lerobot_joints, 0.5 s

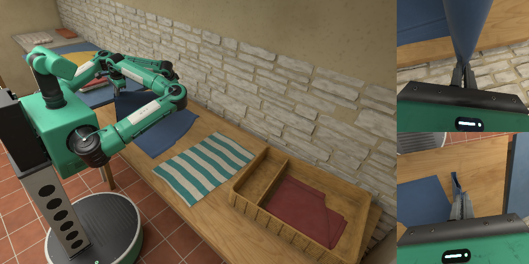R joints 106 10 -75 111 -74 83 -75, 377 122 265, 0 31 -95, 0 95 31, 4. L joints 103 19 -103 72 74 -76 40, 800 119 159, 50 17 -85, 21 93 30, 5. Torso joints 517. Base. Camera -120 -1000 915, 57 55 -62, 72 -70 4
{"right_j1.pos": 106.3, "right_j2.pos": 9.5, "right_j3.pos": -75.2, "right_j4.pos": 111.1, "right_j5.pos": -73.6, "right_j6.pos": 82.8, "right_j7.pos": -74.6, "right_grip.pos": 3, "left_j1.pos": 103.4, "left_j2.pos": 18.7, "left_j3.pos": -103.3, "left_j4.pos": 72.0, "left_j5.pos": 74.3, "left_j6.pos": -75.7, "left_j7.pos": 39.7, "left_grip.pos": 5, "t1.pos": 517.5, "forward.pos": 0.0, "left.pos": 0.0, "turn_left.pos": 0.0}

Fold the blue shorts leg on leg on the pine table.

{"right_j1.pos": 107.2, "right_j2.pos": 5.8, "right_j3.pos": -76.1, "right_j4.pos": 107.6, "right_j5.pos": -74.0, "right_j6.pos": 81.8, "right_j7.pos": -74.6, "right_grip.pos": 0, "left_j1.pos": 103.5, "left_j2.pos": 22.0, "left_j3.pos": -103.1, "left_j4.pos": 73.7, "left_j5.pos": 73.8, "left_j6.pos": -75.3, "left_j7.pos": 38.3, "left_grip.pos": 4, "t1.pos": 516.7, "forward.pos": 0.1, "left.pos": -26.7, "turn_left.pos": 0.0}
